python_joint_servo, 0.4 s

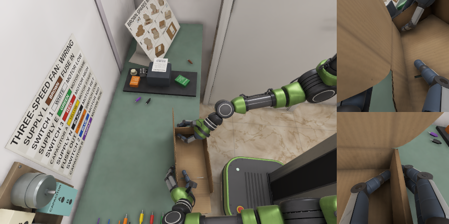R joints -11 -5 83 51 -39 38, 585 -90 880, 84 -2 -54, 11 -97 21, 6, tips 0 -12 143, 12 13 147, -12 10 146. L joints 9 22 51 43 -97 -50, 589 98 909, 37 -87 -34, -78 -8 -63, 44, tips 0 55 145, 12 -9 145, -12 -3 143. Torso joints 756. Base. Camera 559 306 1706, 9 -52 -85, -99 -12 -4
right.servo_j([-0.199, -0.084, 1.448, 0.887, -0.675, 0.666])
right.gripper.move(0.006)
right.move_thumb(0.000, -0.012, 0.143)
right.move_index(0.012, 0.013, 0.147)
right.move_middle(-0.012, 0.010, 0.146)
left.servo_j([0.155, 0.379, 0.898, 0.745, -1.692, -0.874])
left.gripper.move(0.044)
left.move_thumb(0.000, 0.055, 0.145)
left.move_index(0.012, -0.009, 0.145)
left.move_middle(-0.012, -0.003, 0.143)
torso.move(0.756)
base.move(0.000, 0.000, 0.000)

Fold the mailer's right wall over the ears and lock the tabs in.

right.servo_j([-0.117, -0.085, 1.456, 1.120, -0.795, 0.509])
right.gripper.move(0.000)
right.move_thumb(0.000, -0.009, 0.142)
right.move_index(0.012, 0.004, 0.144)
right.move_middle(-0.012, 0.003, 0.143)
left.servo_j([0.150, 0.362, 0.905, 0.722, -1.634, -0.903])
left.gripper.move(0.053)
left.move_thumb(0.000, 0.067, 0.143)
left.move_index(0.012, -0.005, 0.144)
left.move_middle(-0.012, -0.003, 0.144)
